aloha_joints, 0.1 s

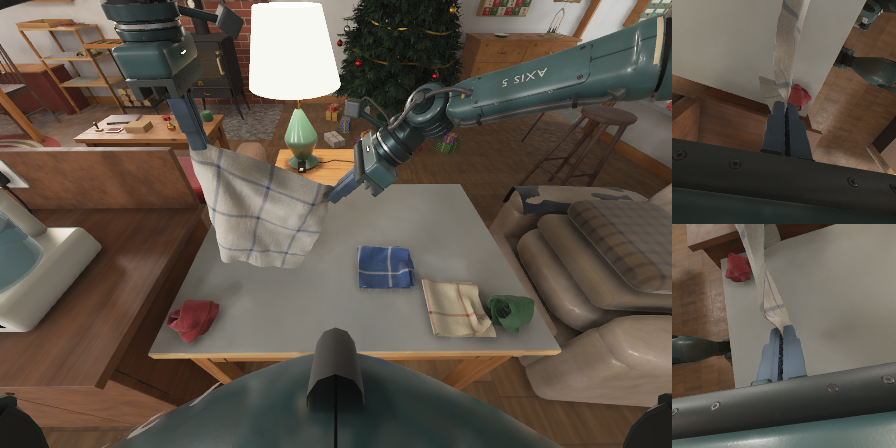R joints 122 26 -131 96 -19 35 -64, 482 1 1026, 2 67 -74, 100 -3 0, 2. L joints 120 42 -96 93 -67 103 -30, 455 203 1150, 0 -1 -100, -99 -13 0, 2. Torso joints 389. Base. Head 0 45. Camera 111 0 1319, 71 0 -71, 0 -100 0
[2.093, 0.734, -1.677, 1.618, -1.164, 1.792, -0.528, 0.02, 2.121, 0.446, -2.284, 1.678, -0.339, 0.609, -1.118, 0.02, 0.389, 0.000, 0.000, 0.000, -0.001, 0.786]

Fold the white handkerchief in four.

[2.079, 0.788, -1.674, 1.700, -1.169, 1.768, -0.536, 0.03, 2.249, 0.383, -2.333, 1.722, -0.398, 0.666, -0.980, 0.03, 0.390, 0.000, 0.000, 0.000, -0.001, 0.787]
